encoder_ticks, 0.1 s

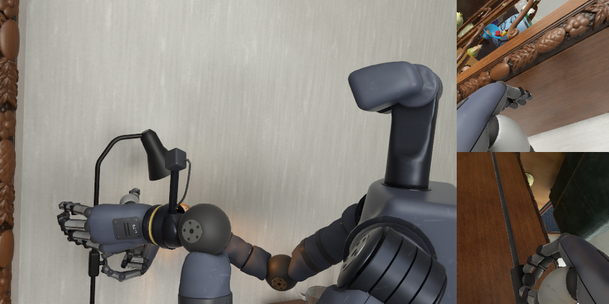R joints 44 12 -19 79 -108 75 -1, 680 -37 1059, 71 71 -1, -46 45 -77, 17, tips 15 30 124, 24 61 126, 6 61 125, -10 43 56, -22 42 51. L joints 29 14 1 142 16 -85 111, 529 200 1274, 73 -68 4, -67 -71 22, 96, tips 15 12 123, 21 -106 124, 4 -106 125, -13 -107 122, -28 -104 102. Torso joints 746. Camera 99 775 1440, 34 -94 -10, -93 -35 8
2548,2189,1836,2942,815,2906,2032,17,15,30,124,24,61,126,6,61,125,-10,43,56,-22,42,51,2383,2210,2064,3661,2228,1077,3307,96,15,12,123,21,-106,124,4,-106,125,-13,-107,122,-28,-104,102,746

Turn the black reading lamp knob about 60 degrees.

2539,2198,1840,2958,820,2910,2035,22,15,27,124,24,65,126,6,65,125,-11,42,56,-21,41,52,2383,2210,2063,3662,2227,1076,3307,96,15,12,123,21,-106,124,4,-106,125,-13,-107,122,-28,-104,102,746
